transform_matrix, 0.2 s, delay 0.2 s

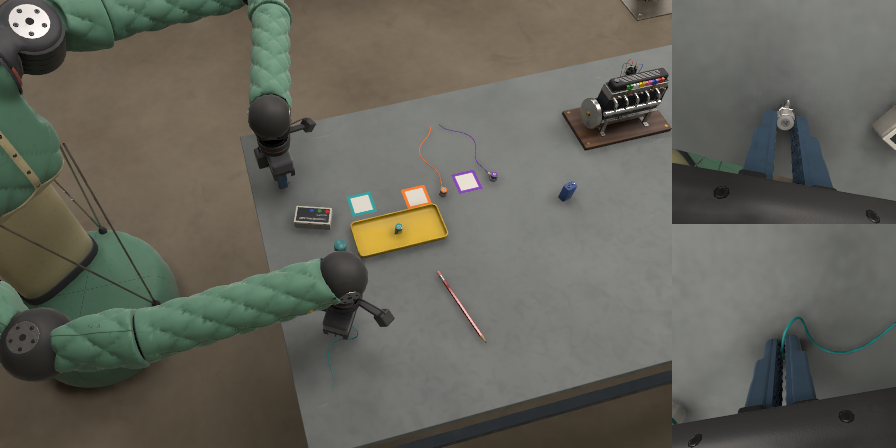R 941 200 13, 0 0 -100, 33 -94 0, 5. L 614 396 24, 0 0 -100, 84 -54 0, 14. Camera 1230 -155 1108, -34 41 -84, 80 60 -3
right matrix: 0.943 0.334 0.004 0.941 0.334 -0.943 0.002 0.200 0.004 -0.001 -1.000 0.013; gripper: 0.005
left matrix: 0.539 0.842 0.002 0.614 0.842 -0.539 -0.004 0.396 -0.002 0.004 -1.000 0.024; gripper: 0.014

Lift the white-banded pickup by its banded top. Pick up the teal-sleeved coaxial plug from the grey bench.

right matrix: 0.943 0.334 0.004 0.940 0.334 -0.943 0.003 0.200 0.005 -0.002 -1.000 0.013; gripper: 0.000
left matrix: 0.539 0.842 0.004 0.614 0.842 -0.539 -0.003 0.396 0.000 0.005 -1.000 0.024; gripper: 0.000
